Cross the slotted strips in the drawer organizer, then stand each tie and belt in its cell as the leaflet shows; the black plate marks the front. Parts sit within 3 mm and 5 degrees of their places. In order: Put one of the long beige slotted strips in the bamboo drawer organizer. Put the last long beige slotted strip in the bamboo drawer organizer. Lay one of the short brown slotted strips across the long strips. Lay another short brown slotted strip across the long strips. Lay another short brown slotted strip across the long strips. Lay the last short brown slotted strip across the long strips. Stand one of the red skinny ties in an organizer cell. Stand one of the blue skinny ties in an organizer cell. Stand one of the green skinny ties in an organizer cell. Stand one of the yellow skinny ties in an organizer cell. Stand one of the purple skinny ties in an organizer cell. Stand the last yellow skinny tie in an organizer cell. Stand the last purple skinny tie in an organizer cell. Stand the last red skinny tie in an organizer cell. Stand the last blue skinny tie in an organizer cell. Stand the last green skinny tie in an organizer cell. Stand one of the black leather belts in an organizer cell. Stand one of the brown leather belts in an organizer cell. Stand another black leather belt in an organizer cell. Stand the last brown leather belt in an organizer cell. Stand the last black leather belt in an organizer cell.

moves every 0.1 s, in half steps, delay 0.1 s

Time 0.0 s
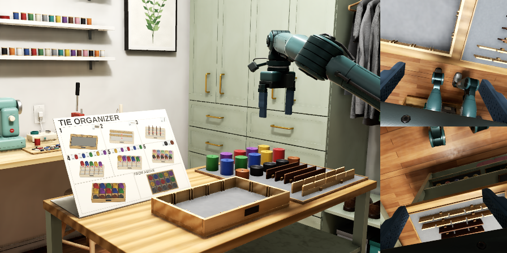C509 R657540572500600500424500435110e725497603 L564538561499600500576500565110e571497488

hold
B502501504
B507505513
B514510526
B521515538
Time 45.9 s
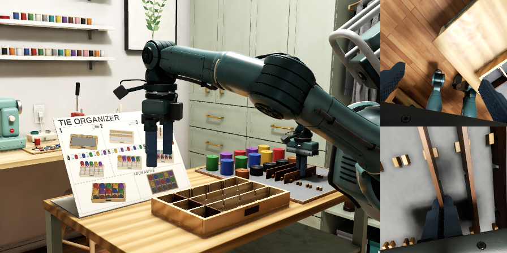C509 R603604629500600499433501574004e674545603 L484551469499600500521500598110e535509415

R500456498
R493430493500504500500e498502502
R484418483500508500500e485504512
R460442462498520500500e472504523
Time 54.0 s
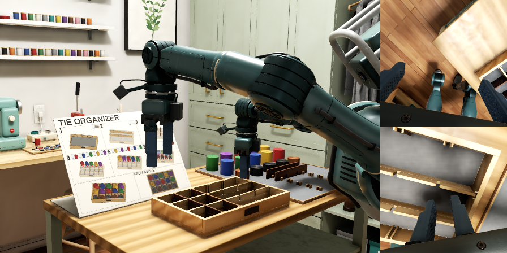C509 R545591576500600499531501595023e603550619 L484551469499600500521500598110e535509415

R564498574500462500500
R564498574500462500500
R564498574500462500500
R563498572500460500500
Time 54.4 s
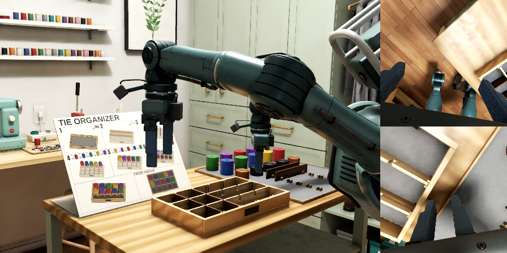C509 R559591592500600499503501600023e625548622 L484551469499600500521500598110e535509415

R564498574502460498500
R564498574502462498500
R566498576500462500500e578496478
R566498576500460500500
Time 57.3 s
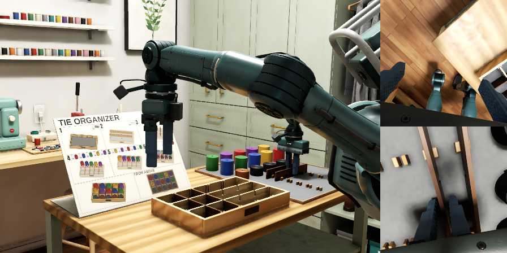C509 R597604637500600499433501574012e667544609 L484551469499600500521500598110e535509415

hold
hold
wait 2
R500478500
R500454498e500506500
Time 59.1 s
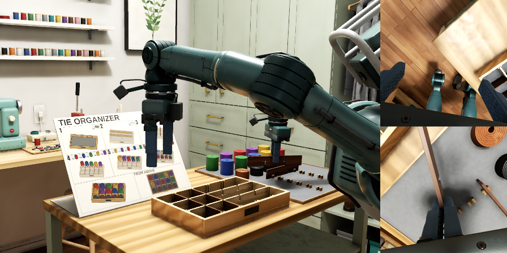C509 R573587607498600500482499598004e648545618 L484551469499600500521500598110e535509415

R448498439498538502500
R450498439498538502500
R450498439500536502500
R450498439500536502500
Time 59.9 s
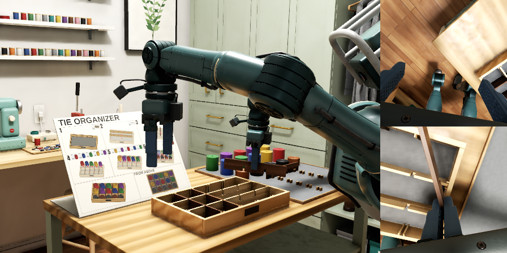C509 R551586580496600502536499593004e613548621 L484551469499600500521500598110e535509415

R447498437500538502500e411500477
R447498435500538502500e413498471
R445498433498536502500e414498466
R447500437498532502500e422498464
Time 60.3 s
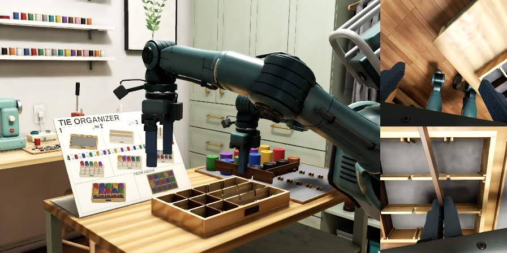C509 R540586566497600504560499580004e594548616 L484551469499600500521500598110e535509415

R463512455500524502500e447502473
R482524476500514502500e477506486
R493524491
R498516498
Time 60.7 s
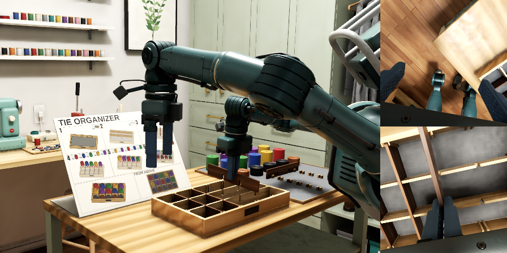C509 R532588556496600504574500567004e582548610 L484551469499600500521500598110e535509415

R500508500
hold
hold
hold
R500502502
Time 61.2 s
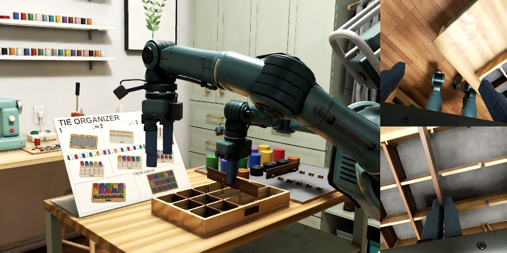C509 R532591555496600504574500567004e582549610 L484551469499600500521500598110e535509415

R498506504
R498508502
R500510500
R500512500
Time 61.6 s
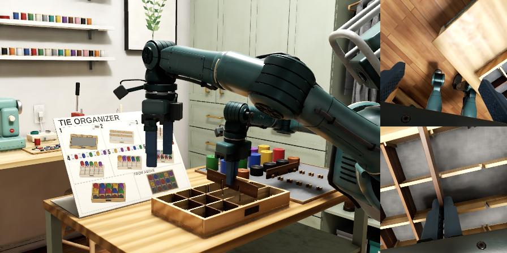C509 R532592556496600504574500567004e583550610 L484551469499600500521500598110e535509415

R500512500
R502510500
R502508498
R502508498
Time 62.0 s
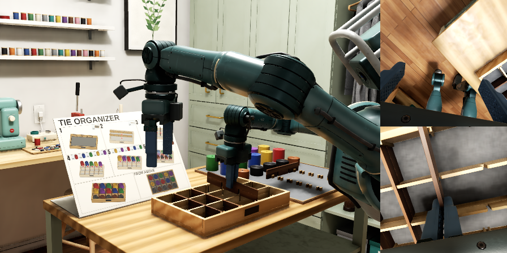C509 R532594556496600504574500567004e583551610 L484551469499600500521500598110e535509415

R500508498500500498500
R500508500498500496500
R500508502496500496500
R500510502494500497500
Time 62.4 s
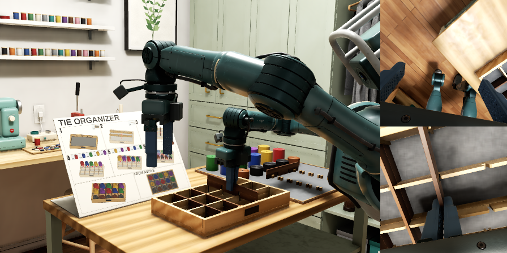C509 R532596556498600503574500567004e583552610 L484551469499600500521500598110e535509415

R500510500496500496500
R500510500498500496500
R498510500
R498510500
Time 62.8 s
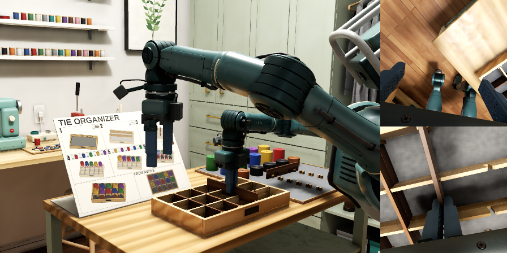C509 R532598556501600500574500567004e583553610 L484551469499600500521500598110e535509415

R500512500
R500512500
R500512502
R500512500
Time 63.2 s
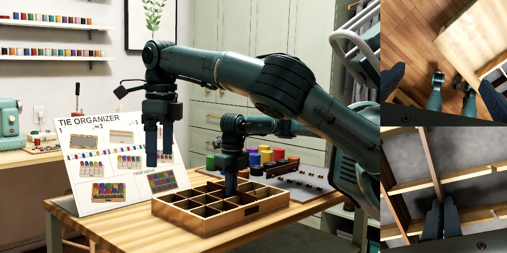C509 R532601556500600500574500567004e583554610 L484551469499600500521500598110e535509415

R500512500
R500510500
R500510500
R500508500
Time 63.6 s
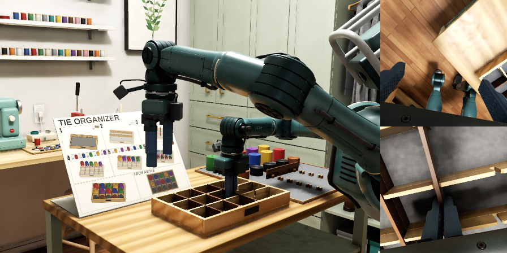C509 R532603556500600500574500567004e583555610 L484551469499600500521500598110e535509415

hold
hold
R500500500
hold
hold
hold
R500500500500500500516
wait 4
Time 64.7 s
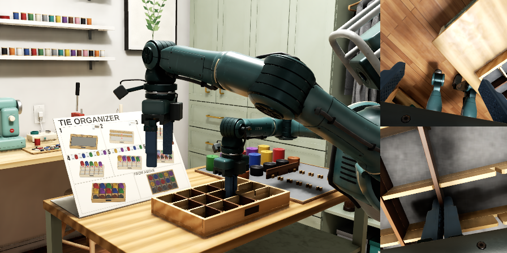C509 R532603556500600500574500567005e584555610 L484551469499600500521500598110e535509415

hold
hold
hold
R500498500
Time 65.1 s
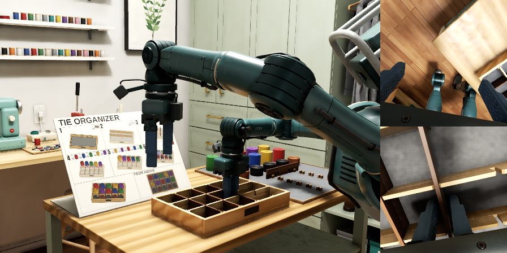C509 R532604556500600500574500567020e584555610 L484551469499600500521500598110e535509415

R500482500
R502462502
R514448519500492500500
R528444539500480500500
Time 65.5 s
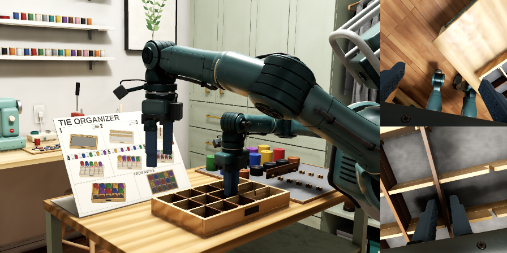C509 R532598556500600500574500568020e583554610 L484551469499600500521500598110e535509415

R540462560500470500500
R547486572500466500500
R552498575500464500500
R552498575500462500503
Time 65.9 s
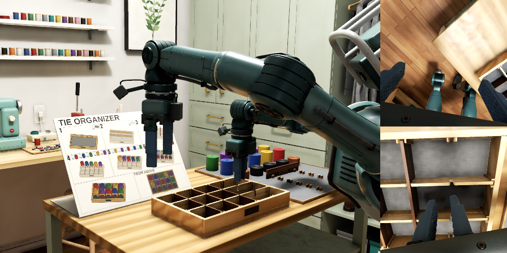C509 R541592570500600500557500582020e596551617 L484551469499600500521500598110e535509415

R550498573500460498500
R549498571500460498500
R549498571500462500500
R549498571500462500500
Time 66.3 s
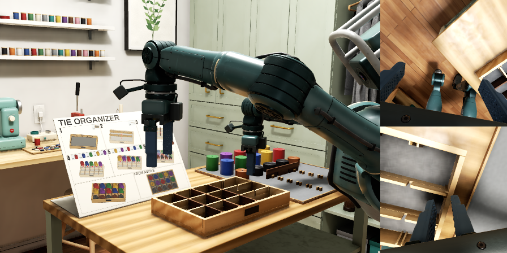C509 R552591586500600499530501595023e615550621 L484551469499600500521500598110e535509415

R547498570500462500500
R545498570500462500500
R547498570502462500500
R549498569502460500500
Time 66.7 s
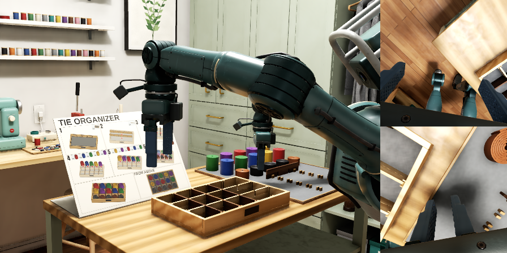C509 R562591601499600499503501600023e632548621 L484551469499600500521500598110e535509415

R549498569500460498500
R547498572500462498500
R547498572500462500500e549498487
R549498571500462500500
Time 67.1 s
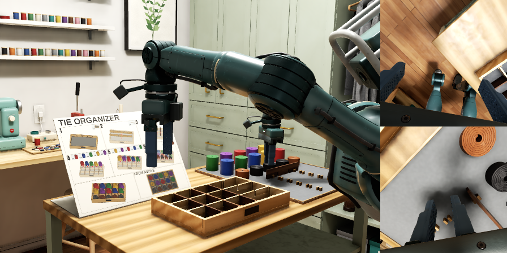C509 R572590617500600499474501597023e646546619 L484551469499600500521500598110e535509415

R550498573500460500500
R552498575500460500500
R552498575500462500500
R550500573500464500500
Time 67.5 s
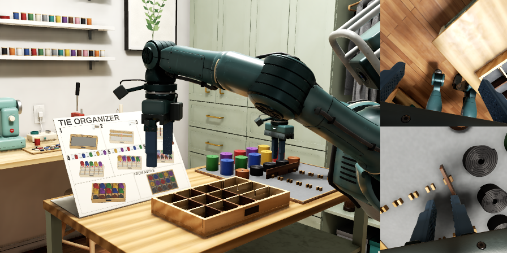C509 R583590633500600499448501585023e655545615 L484551469499600500521500598110e535509415

R538510557502472500500
R523522534502482500500
R512522515
R503518506
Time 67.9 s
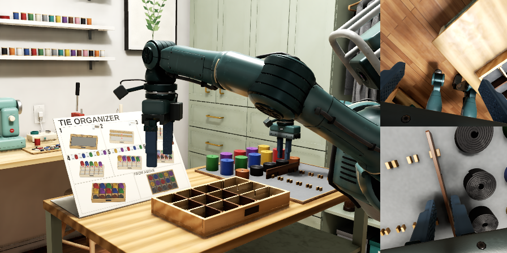C509 R590592644500600499433501574023e659544614 L484551469499600500521500598110e535509415

R500510500
hold
hold
hold
R500514500500498500500
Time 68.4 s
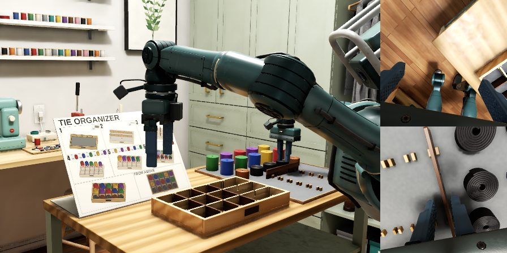C509 R590594644500600499433501574023e659544613 L484551469499600500521500598110e535509415

R498528498e502508500
R498534498
R498532500
R500530500
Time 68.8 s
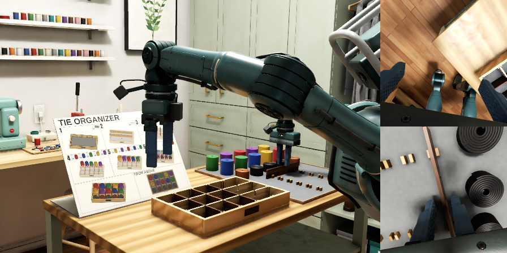C509 R590599644500600499433501574023e659545613 L484551469499600500521500598110e535509415

R502526500
R500516500
hold
R500500500
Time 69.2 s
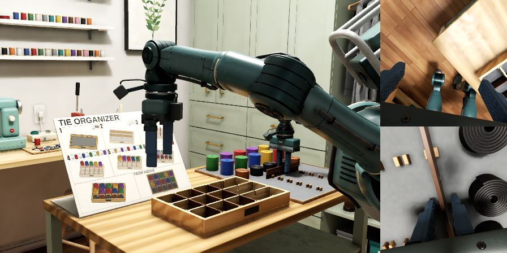C509 R590604644500600499433501574023e659545613 L484551469499600500521500598110e535509415

R500500500500500500477
hold
hold
hold
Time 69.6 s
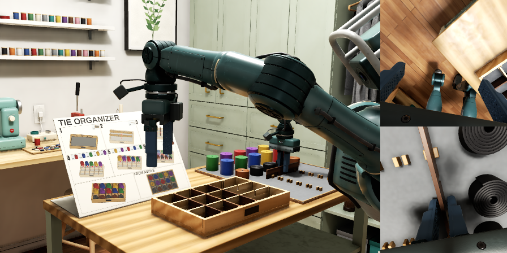C509 R590604644500600499433501574009e659545613 L484551469499600500521500598110e535509415

hold
hold
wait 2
R500478500
R500454498
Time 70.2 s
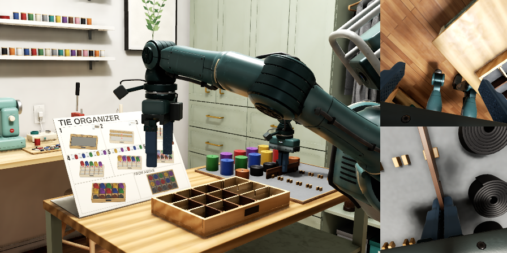C509 R590604644500600499433501574004e659545614 L484551469499600500521500598110e535509415

R497430492500504500500
R490418483500510500500
R476442464500520500500
R466476445500530502500
